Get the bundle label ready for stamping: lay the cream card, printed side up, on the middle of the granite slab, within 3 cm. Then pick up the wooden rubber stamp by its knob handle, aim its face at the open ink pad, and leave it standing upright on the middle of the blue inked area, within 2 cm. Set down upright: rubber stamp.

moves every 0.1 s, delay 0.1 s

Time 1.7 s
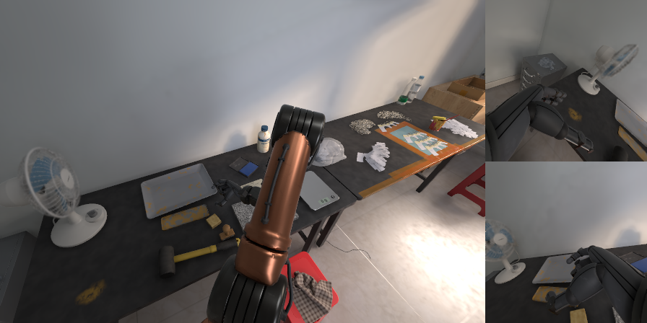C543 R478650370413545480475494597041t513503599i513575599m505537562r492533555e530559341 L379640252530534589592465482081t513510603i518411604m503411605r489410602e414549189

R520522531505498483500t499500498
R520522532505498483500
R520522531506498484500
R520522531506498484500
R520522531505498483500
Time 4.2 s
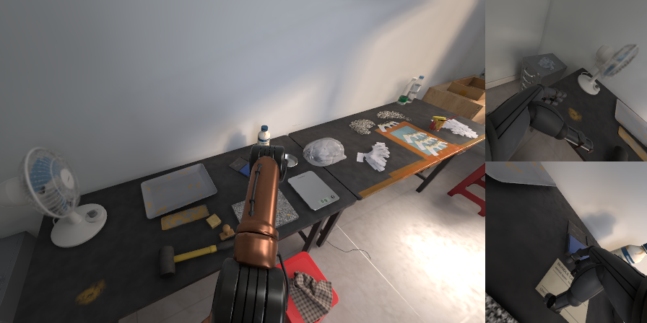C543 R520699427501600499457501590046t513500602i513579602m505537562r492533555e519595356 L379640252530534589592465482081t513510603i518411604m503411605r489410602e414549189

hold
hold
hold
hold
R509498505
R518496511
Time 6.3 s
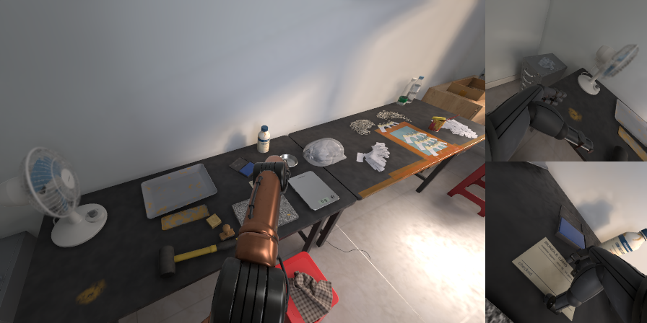C543 R532702433500600499458501591047t513499601i513579602m505537562r492533555e523610356 L379640253530534589592465482081t513510603i518411604m503411605r489410602e414549189

hold
Rt498501501
Rt498501500i500500501
hold
R501508499500500500500t498501500
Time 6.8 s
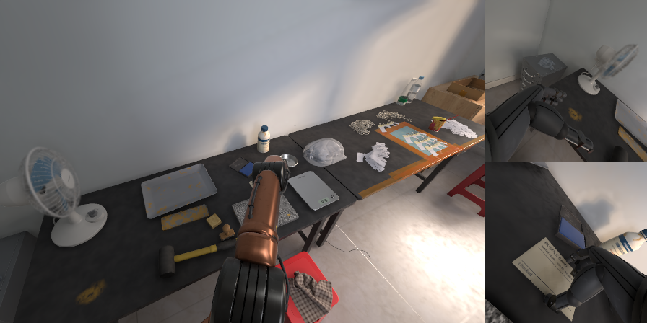C543 R531702433501600499458501591046t512499602i513580603m505537562r492533555e522610356 L379640253530534589592465482081t513510603i518411604m503411605r489410602e414549189

R501508499498500499500t498501500
R500508499497500499500t500504496i500495495
R500508499497500499500t501505499i500497500
Rt502506501i500493502m500500498r500501498
Rt501508500i500491501m500500497r500500497
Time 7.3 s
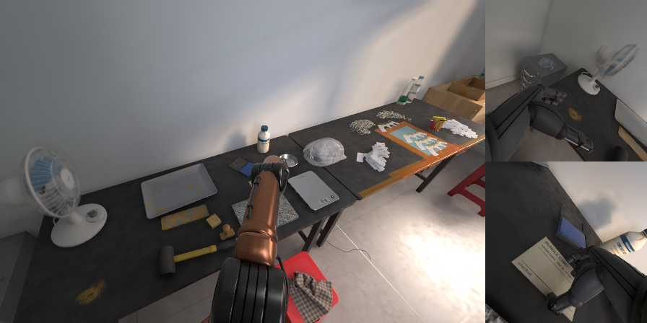C543 R531702433501600498458503591043t512502600i513578601m505537562r492533555e522611356 L379640253530534589592465482081t513510603i518411604m503411605r489410602e414549189

Rt500508499i500491499
R501508497t501508498i501490498m500500497r500500498
Rr500500498
Rt500506499m500500497r500500498
Rr500500498
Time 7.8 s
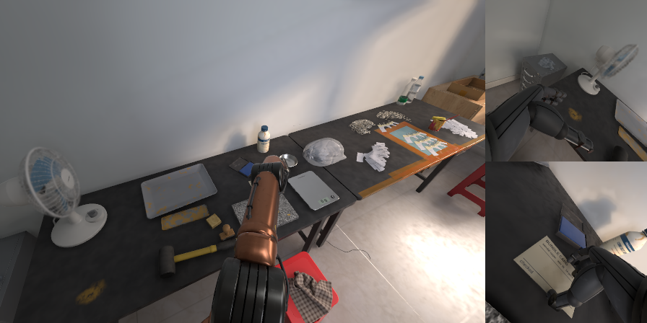C543 R531702433502600497458503591040t513505601i513579600m505537558r492534551e521611356 L379640253530534589592465482081t513510603i518411604m503411605r489410602e414549189

R500507498m500500497r500500498
hold
R500498500i500489501m501500498r500501498
R500494499
R500485497m500501498
R500472494
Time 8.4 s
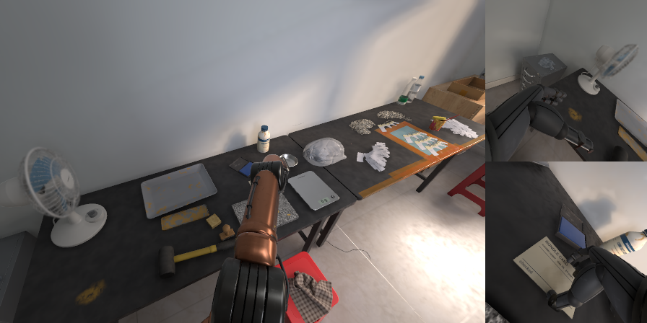C543 R531702433502600496458504591040t513505601i513578601m506537554r491535548e521610355 L379640252530534589592465482081t513510603i518411604m503411605r489410602e414549189

R499470484r500501499
R497480467
R496491453
R496497448
R496499447e516467487
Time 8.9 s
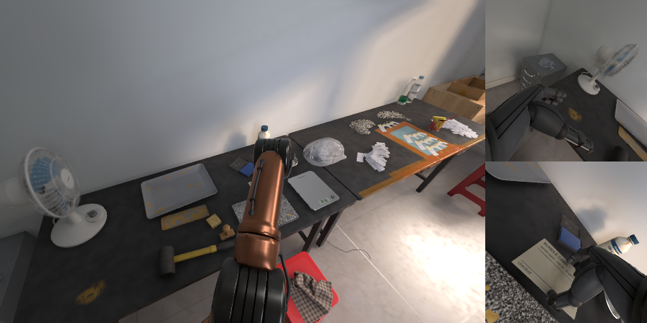C543 R530691420502600497458503591041t513505601i513578601m505538553r491536547e523586354 L379640252530534589592465482081t513510603i518411604m503411605r489410602e414549189

R496500448499499500500
R496501449
R496504452
R498509461
R499515477
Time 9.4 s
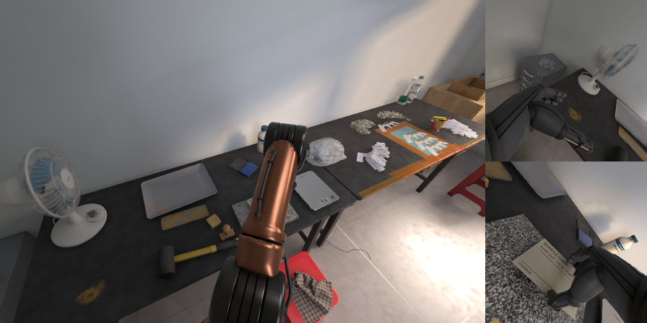C543 R528691393501600497458503591041t513505601i513578601m505538553r491536547e528573349 L379640253530534589592465482081t513510603i518411604m503411605r489410602e414549189

R499514490499500500500
R500507497
hold
hold
R500500500
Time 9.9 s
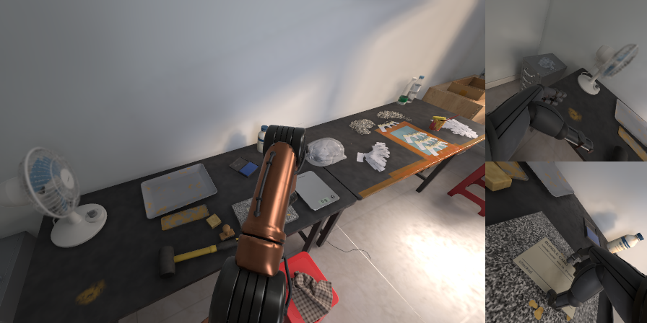C543 R528696386501600496458504591041t513505601i513578601m505538553r491536547e528576350 L379640252530534589592465482081t513510603i518411604m503411605r489410602e414549189

R500501500
R500502500
R500503500
R500505500t498506499i501489500r500501500
R500506500
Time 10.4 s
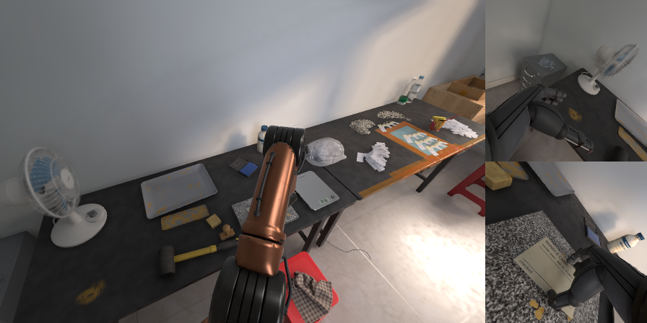C543 R528697386501600496458504591041t513505601i513578601m505538553r491536547e528577350 L379640252530534589592465482081t513510603i518411604m503411605r489410602e414549189

R500499499
hold
hold
hold
hold
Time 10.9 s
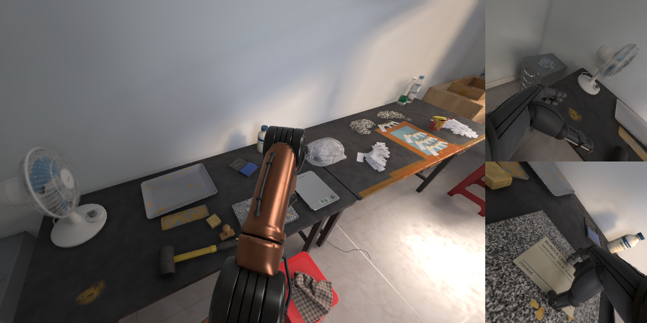C543 R528697386501600496458504591041t512505601i513578601m505538553r491537547e528577350 L379640252530534589592465482081t513510603i518411604m503411605r489410602e414549189

R500500500
Rt499504499i500493500
R500499500t500501500i500498500
R500497500t500499502i500502502
R500497500t500497504i500502505
R500495500t500493504i500505504m500500501r500499501
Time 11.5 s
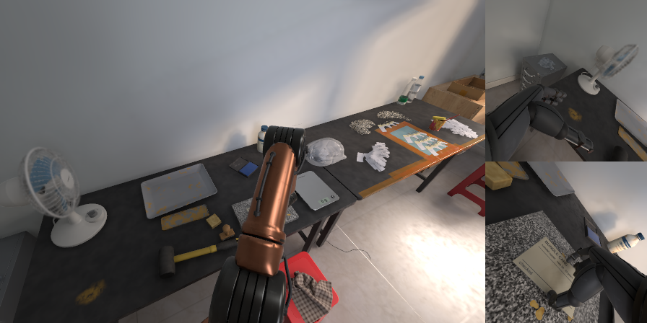C543 R528697386501600496458504591041t512504601i513578601m505538553r491537547e528576350 L379640252530534589592465482081t513510603i518411604m503411605r489410602e414549189

R500491500t501493502i500504502m500499505r500499504
R500485500t501494500i500503500m500498506r500499504
R500475500t500496499m500499506r500499505
R500469499m500500505r500499504
R500471499r500499504
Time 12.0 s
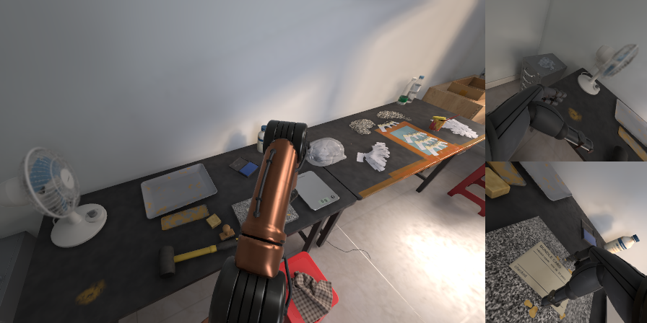C543 R528690386502600496458504591053t513495605i513584605m505536559r492535551e527570348 L379640252530534589592465482081t513510603i518411604m503411605r489410602e414549189

R500478500
R500488500
Rm500500501
hold
hold
hold
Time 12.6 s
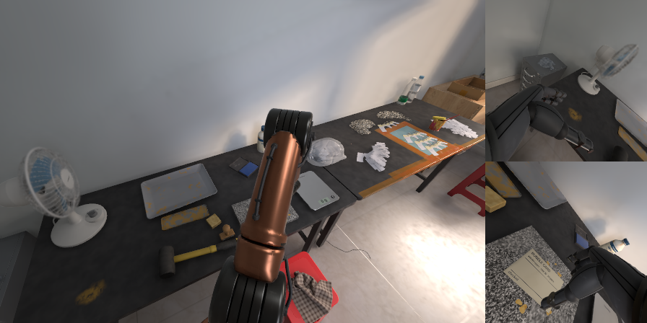C543 R528680386502600496458504591054t512494604i513584606m505536563r492534555e527562344 L379640252530534589592465482081t513510603i518411604m503411605r489410602e414549189

Rt500499500i501502499m500500505
Rt500498499i503504499m499504521
Rt500497499i506505499m499524537
Rt500497499m500545534
Ri504504499m501547519
Rm501528504
